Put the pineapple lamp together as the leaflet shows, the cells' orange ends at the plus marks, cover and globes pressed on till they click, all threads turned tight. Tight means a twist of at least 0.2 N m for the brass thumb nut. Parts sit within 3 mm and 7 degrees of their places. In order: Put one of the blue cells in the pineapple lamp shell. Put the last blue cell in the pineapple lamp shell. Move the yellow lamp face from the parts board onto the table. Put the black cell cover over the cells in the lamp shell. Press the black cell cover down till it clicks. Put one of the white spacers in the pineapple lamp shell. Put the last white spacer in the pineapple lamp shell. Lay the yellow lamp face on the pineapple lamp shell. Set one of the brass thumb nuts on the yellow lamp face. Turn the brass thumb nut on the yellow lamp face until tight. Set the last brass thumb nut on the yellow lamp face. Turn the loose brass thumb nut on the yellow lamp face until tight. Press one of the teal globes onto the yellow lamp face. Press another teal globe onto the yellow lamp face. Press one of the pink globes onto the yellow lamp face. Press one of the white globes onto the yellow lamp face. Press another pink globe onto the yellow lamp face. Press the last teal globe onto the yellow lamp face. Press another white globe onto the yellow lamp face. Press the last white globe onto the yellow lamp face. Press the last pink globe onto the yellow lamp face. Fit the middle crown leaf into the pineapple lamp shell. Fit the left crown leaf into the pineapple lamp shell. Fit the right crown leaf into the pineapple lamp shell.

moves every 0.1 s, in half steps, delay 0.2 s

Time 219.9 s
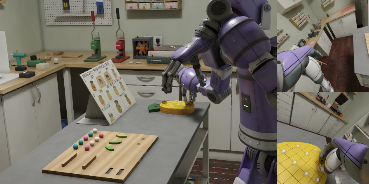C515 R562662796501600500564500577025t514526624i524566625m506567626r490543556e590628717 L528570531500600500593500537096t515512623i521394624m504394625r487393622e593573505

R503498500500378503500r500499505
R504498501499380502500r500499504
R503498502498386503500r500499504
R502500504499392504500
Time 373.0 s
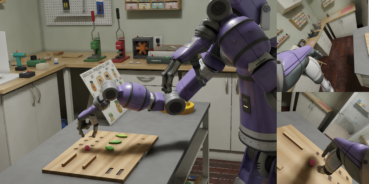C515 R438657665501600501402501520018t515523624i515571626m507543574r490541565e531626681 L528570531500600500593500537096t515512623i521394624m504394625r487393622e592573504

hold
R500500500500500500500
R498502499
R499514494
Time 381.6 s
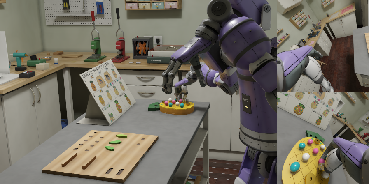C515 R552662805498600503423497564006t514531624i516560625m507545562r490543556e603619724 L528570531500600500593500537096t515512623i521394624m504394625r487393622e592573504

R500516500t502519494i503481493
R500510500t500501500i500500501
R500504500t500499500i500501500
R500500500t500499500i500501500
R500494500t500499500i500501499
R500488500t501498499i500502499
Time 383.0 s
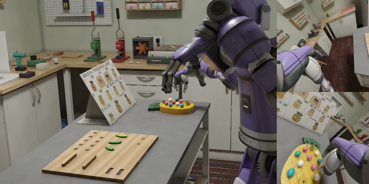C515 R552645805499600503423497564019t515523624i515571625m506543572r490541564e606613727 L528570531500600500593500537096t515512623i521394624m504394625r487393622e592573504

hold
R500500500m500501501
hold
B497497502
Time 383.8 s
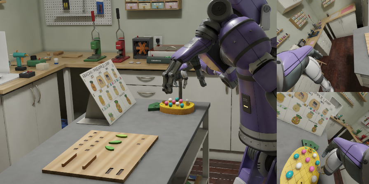C515 R551641805499600503423497564019t515523624i515571625m506544574r490541565e606613729 L529571531500600500593500537096t515512623i521394624m504394625r487393622e594573506

B470470522
B467467524
B463463527
B462462528
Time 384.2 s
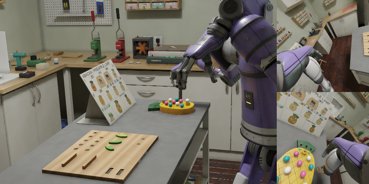C515 R548641816499600503420497560019t515523624i515571625m506544574r490541565e606613742 L540570541500600500591500542096t515512623i521394624m504394625r487393622e605573518

B460461529
B461461529
B462462528
B464464526
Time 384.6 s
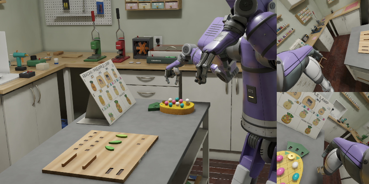C515 R541641831499600503415497553019t515523624i515571625m506544574r490541565e605613762 L555570557500600500587500549096t515512623i521394624m504394625r487393622e622573539

B467467524
B471472521
B476477518
B481482514
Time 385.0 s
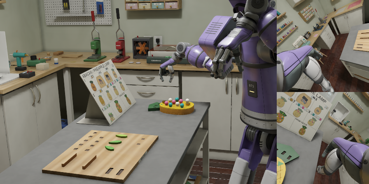C515 R534641846498600502412498547019t515523624i515571625m506544574r490541565e603613781 L569570573500600500583500556096t515512623i521394624m504394625r487393622e637573560

B488488509
B493493505
hold
hold
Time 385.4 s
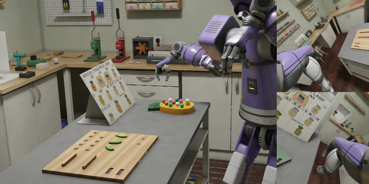C515 R529641853498600502410498543019t515523624i515571625m506544574r490541565e601612791 L576570582500600499580501559096t515512623i521394624m504394625r487393622e644573572

hold
hold
hold
L499504502
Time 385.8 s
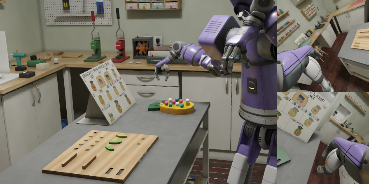C515 R529641853498600502410497543019t515523624i515571625m506544574r490541565e601613792 L576570582500600500580500560096t515512623i521394624m504394625r487393622e645573573

R502510501501500498500e506498502 L497520498501500498500e491522495
R502524501502500497500e510502503 L497538495502500497500e486538489
R502536501e510510500 L497544498e490542484
R500534500499500502500e508512499 L503526502499500502500e497526485
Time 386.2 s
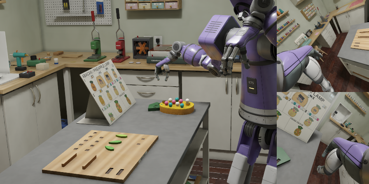C515 R529642853499600503410498543019t515523624i515571625m506544574r490541565e602612792 L576572582500600500580500560096t515512623i521394624m504394625r487393622e644575573

R498522499498500503500e510504500 L506504505498500503500
R498508499498500503500e509496502 L505496504
L502492501499500502500
hold
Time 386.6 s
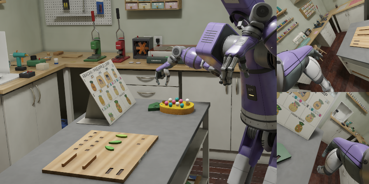C515 R529648853499600503410498543019t515523624i515571625m506544574r490541565e603614792 L576579582501600500580499559096t515512623i521394624m504394625r487393622e643581570

hold
hold
Rt500499501i500503501
Rt500490502i499512502
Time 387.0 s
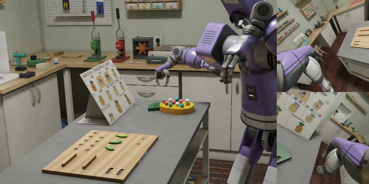C515 R529648853498600502410498543019t515523624i515571625m506544574r490541565e604613793 L576577582500600499580500559096t515512623i521394624m504394625r487393622e643581570

Rt500478501i500521501
Rt500472499i500528498
Rt501476497i501522496
hold
hold
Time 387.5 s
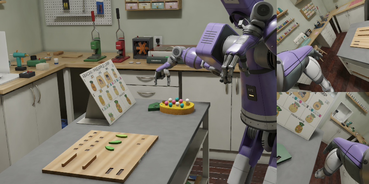C515 R529648853498600502410498543044t515507626i514588627m506544574r490541565e604613793 L576578582500600499580500560096t515512623i521394624m504394625r487393622e643581570

hold
hold
hold
R493502479500494500500t500508501i500498500
R485504458500486500500t500514501i500492500
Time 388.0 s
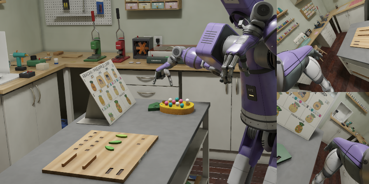C515 R529648853498600502410497543069t515488623i515602625m506544574r490541565e604613793 L576578582500600499580500560096t515512623i521394624m504394625r487393622e643581570

R474504426500478500500t500515499i500490500
R462504399500470500500t500513493i500493498
R456506381498464499500t500513484i500492490
R455506376498460499500t500510485i500488482
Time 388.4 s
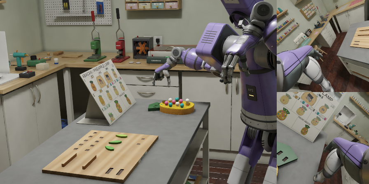C515 R526649845498600502406497535051t516501624i515592626m506544574r490541565e605615791 L576578582500600499580500560096t515512623i521394624m504394625r487393622e643581570

R453508372498460499500t501510490i501490485
R454508374498460499500t500509496i501490492
R453506372497460500500t500503499i500497498
R454506374497460500500t500503500i500496500
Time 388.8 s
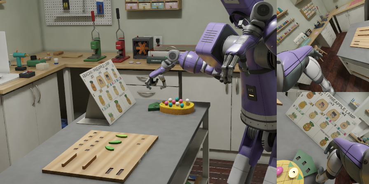C515 R518650824498600502401498512031t516515608i516579612m506544574r490541565e606619788 L576578582500600499580500560096t515512623i521394624m504394625r487393622e643581570

R454506374498460499500t500500499i500498499
R452506373498460499500t500507498i501492497m500500498r500500498
R454506374498462499500t500501500i500498500m500499500r500499501
R455506373498462499500t501503500i501495500m500500499r500499500
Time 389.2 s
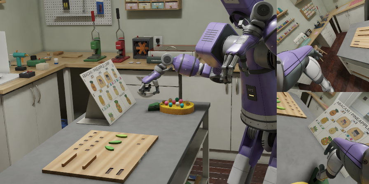C515 R508651797498600501401498484022t516521607i516573608m506544574r490541565e601621788 L576578582500600499580500560096t515512623i521394624m504394625r487393622e643581570

R455506376498462499500t501498501i500502502m500500501r500500501
R454506374497460500500
R454506374499460502500
R452506373500460500500
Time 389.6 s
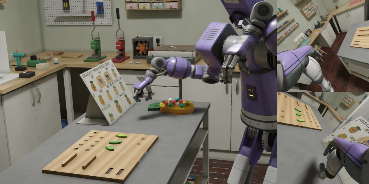C515 R497653768499600501411500454016t517525606i518568607m506544573r490540565e589622789 L576578582500600499580500560096t515512623i521394624m504394625r487393622e643581570

R454506374498462499500
R452506373498462499500
R453506372497460500500e395482468
R454508374499462502500e397482457
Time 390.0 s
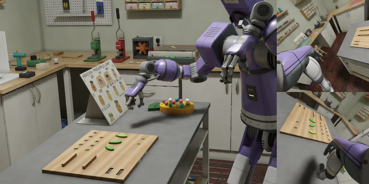C515 R488654742500600501427500431019t517523606i517570608m506544574r490540566e571619788 L576578582500600499580500560096t515512623i521394624m504394625r487393622e643581570

R456512381499464502500e402488446
R459516391499466502500e415500433
R463526402497470500500e432520421
R467536413497474500500
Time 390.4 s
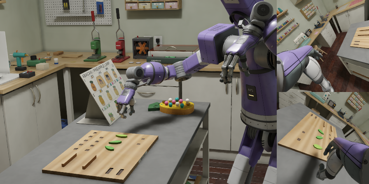C515 R480656719500600501446501416019t517523606i517570608m506544574r490540566e549615780 L576577582500600499580500560096t515512623i521394624m504394625r487393622e643581570

R477544441499482502500
R488540467499490502500
R496526486
hold
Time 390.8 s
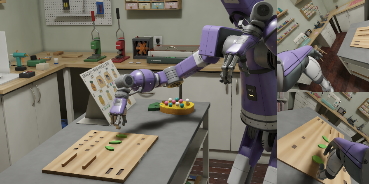C515 R472663699501600501465501406019t517523606i517570608m506544574r490540566e538619765 L576578582500600499580500560096t515512623i521394624m504394625r487393622e643581570

hold
hold
R504512495
R508524493
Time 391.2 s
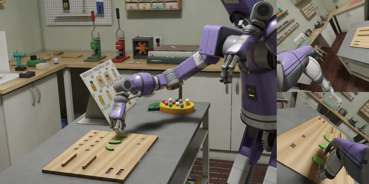C515 R471666698500600500467500406019t517523606i517570608m506544574r490540566e537621762 L576578582500600499580500559096t515512623i521394624m504394625r487393622e643581570

R507534495
R501530498
R500522500
hold
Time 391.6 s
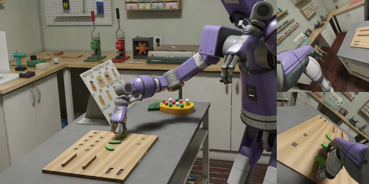C515 R472670697500600500467500406019t517523606i517570608m506544574r490540566e538623762 L576578582500600499580500560096t515512623i521394624m504394625r487393622e643581570

Ri499501500
hold
Rt500503500i500497500
Rt500505500i500495500
hold
Rt500503500i500495500
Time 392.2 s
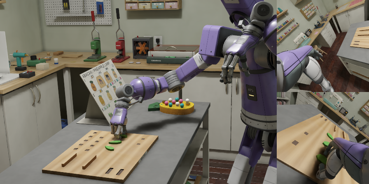C515 R472673697500600500467500406018t517524606i517570607m506544574r490540566e539624761 L576578582500600499580500560096t515512623i521394624m504394625r487393622e643581570

Ri500496501
Rt500502500i500496501
Rt500499500i500499500
Rt500501498i500498498m500500499r500500499
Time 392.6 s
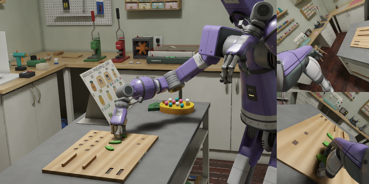C515 R472673697500600500467500406011t517528607i518564608m506544574r490540566e539624761 L576578582500600499580500560096t515512623i521394624m504394625r487393622e643581570

R502502501t500504497i501495497m500500497r500500497
Rt501505498
Rt501505499i501494498m500500497r500500497
Rm500500497r500500497
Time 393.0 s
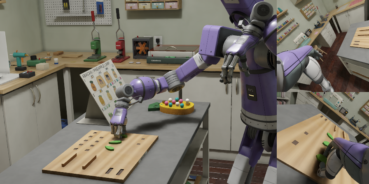C515 R472673697500600500467500406009t517529605i518563607m506544573r490540564e539624761 L576578582500600499580500560096t515512623i521394624m504394625r487393622e643581570

Rt500505498m500500497
Rm500500497r500500497
hold
Rm500500497r500501497
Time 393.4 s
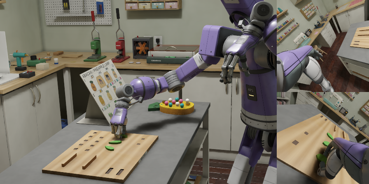C515 R472673697500600500467500406009t518530606i518563607m506544569r490540561e539624761 L576578582500600499580500559096t515512623i521394624m504394625r487393622e643581570

hold
Rm500500497r500501498e494490508
Re485470519
Re480454525
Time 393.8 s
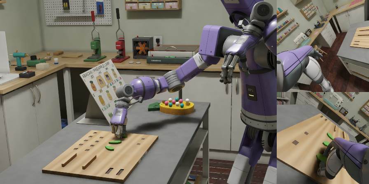C515 R472673697500600500467500406008t517530606i518563607m506544565r490541557e539624761 L576578582500600499580500559096t515512623i521394624m504394625r487393622e643581570

R500500500i501493497m500501499r500502499e477446523
Re477448520
Re478452515
Re481456511
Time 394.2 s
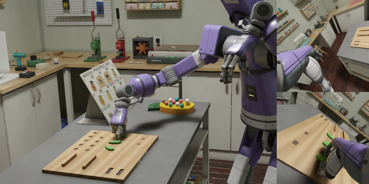C515 R472673697500600500467500406009t517530606i518563608m506544563r490542556e535616765 L576577582500600499580500560096t515512623i521394624m504394625r487393622e643581570

Re482458506
Re483460505
Re483464502
Re486468499
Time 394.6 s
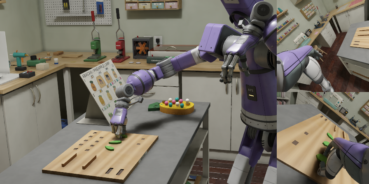C515 R472673697500600500467500406009t517530606i518563608m506545563r490544555e531606768 L576577582500600499580500560096t515512623i521394624m504394625r487393622e643581570

Re486466499
Re487468497
Re488470496
Re489474494
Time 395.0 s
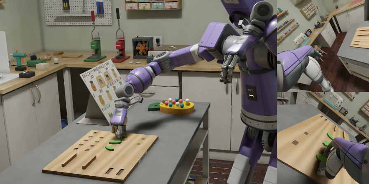C515 R472673697500600500467500406009t517530606i518563608m506545563r490544555e528599768 L576577582500600499580500560096t515512623i521394624m504394625r487393622e643581570

Re489474494
Re489476494
hold
Re495490496
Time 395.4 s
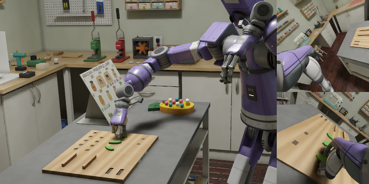C515 R472673697500600500467500406009t517530606i518563608m506545563r490544555e525593767 L576578582500600499580500560096t515512623i521394624m504394625r487393622e643581570

hold
hold
R500496500
R500478500
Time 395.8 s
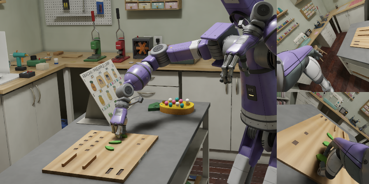C515 R472673697500600500467500406009t517530606i518563608m506545563r490544555e524591766 L576578582500600499580500560096t515512623i521394624m504394625r487393622e643581570

R503456502
R517438521499506502500
R534430544500514500500
R554442573500522500500
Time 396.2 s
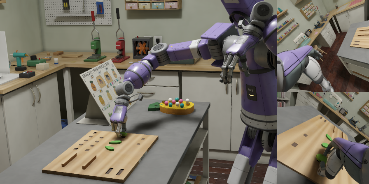C515 R473669697500600500467500406009t517530606i518563608m506545563r490544555e525589768 L576578582500600499580500559096t515512623i521394624m504394625r487393622e643581570

R569464593498526499500
R581486604498530499500 L500500500
R583494608500532497500e600450576
R579498610501530498500
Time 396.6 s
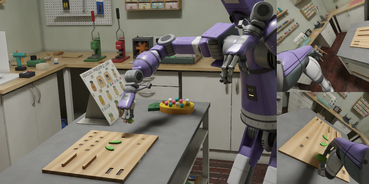C515 R483657710499600500454500411009t517530606i518563608m506545563r490544555e537579783 L576578582500600500580500559096t515512623i521394624m504394625r487393622e643581570

R576500616500526500500
R571504623501520498500
R561500627501514498500e605464529
R548500632e616502528
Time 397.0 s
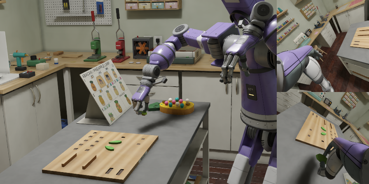C515 R499656733499600500436499423009t517530606i518563608m506545563r490544555e558569797 L576578582500600500580500560096t515512623i521394624m504394625r487393622e644580570

R541500632e618540524
R531498632498492499500
R525502637500484497500
R514502634501476498500
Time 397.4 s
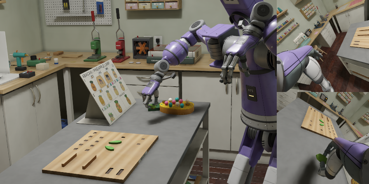C515 R509656756499600501431500427009t517530606i518563608m506545563r490544555e582567803 L576578582500600500580500559096t515512623i521394624m504394625r487393622e643581570

R506502637501474498500
R503508635501474498500
R503516625501474498500
R502528611503478500500
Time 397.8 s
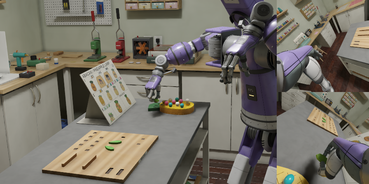C515 R514657788500600499442499418009t517530606i518563608m506545563r490544555e592580803 L576578582500600499580500559096t515512623i521394624m504394625r487393622e643581570

R501540590503482500500
R498546557503488500500
R496544530
R497528510
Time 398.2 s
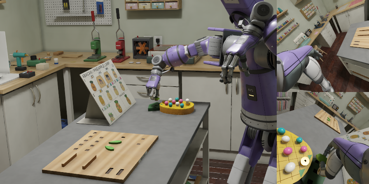C515 R516662810499600498455498411009t517530606i518563608m506545563r490544555e583588802 L576578582500600499580500559096t515512623i521394624m504394625r487393622e643581570

R499512504504498498500
hold
hold
R498502503502502501500
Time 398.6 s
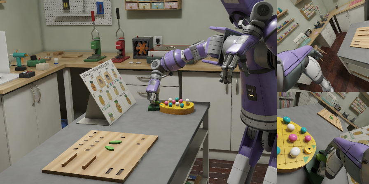C515 R515668814500600499458499409009t517530606i518563608m506545563r490544555e578592801 L576578582500600499580500560096t515512623i521394624m504394625r487393622e643581570

R496506505
R498508503
R499508502
R499508502
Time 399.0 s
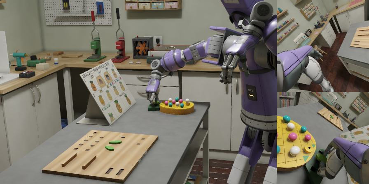C515 R515669814500600500458500409009t517530606i518563608m506545563r490544555e577592801 L576578582500600499580500560096t515512623i521394624m504394625r487393622e643581570

R500508500
R500508500
R500508500
R500506500
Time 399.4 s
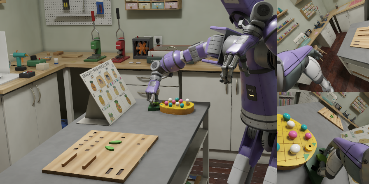C515 R515671815499600500458500409009t518530606i518563608m506545563r490544555e576594800 L576578582500600499580500559096t515512623i521394624m504394625r487393622e643581570

R500504500
hold
hold
Rt500503499i501494498
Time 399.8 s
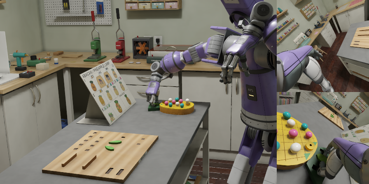C515 R515672815499600500458500409009t518530606i518563608m506545563r490544555e576594800 L576578582500600499580500559096t515512623i521394624m504394625r487393622e643581570

Rt500501499i500498499
Rt500499500i500501500
Rt500498500
Rt500498500i500502500
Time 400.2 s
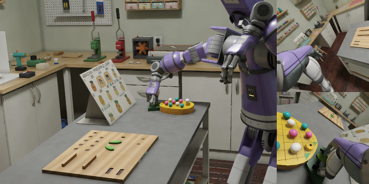C515 R515672815499600500458500409009t518530606i518563608m506545563r490544555e576594800 L576578582500600499580500560096t515512623i521394624m504394625r487393622e643581570

Rt500497500i500503500
Rt499496500i499504500
Rt499497500i499504500
Ri499503500
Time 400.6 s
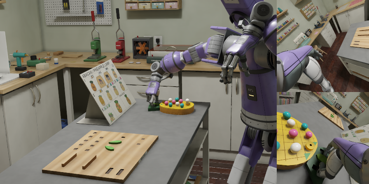C515 R515672815499600500458500409013t518527606i518566607m506545563r490544555e576594800 L576578582500600499580500560096t515512623i521394624m504394625r487393622e643581570

hold
hold
hold
R500478500t500499500i499503501m500499505r500498504
R497456495m500498507r500499505
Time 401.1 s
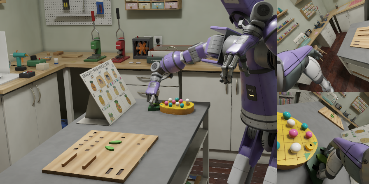C515 R515672815499600500458500409018t517524606i517569607m506545563r490544555e576594800 L576578582500600499580500560096t515512623i521394624m504394625r487393622e643581570

R489438471500498500500i500501500m500498507r500499505
R479434440500494500500m500500506r500499505
R468448408498490499500i500499500m500501504r500499505
R460470389498486499500i500499500m500501503r500499504
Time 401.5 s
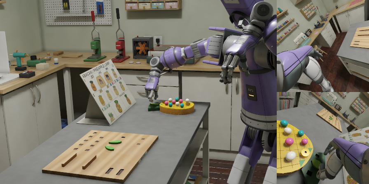C515 R513662811499600501458500409019t517523606i517572608m506542570r490542561e579590802 L576578582500600499580500560096t515512623i521394624m504394625r487393622e643581570

R454486377500484500500e471480498
R453494372500484500500r500499501 Le503498500
R453498372497486500500
R452498370497486500500
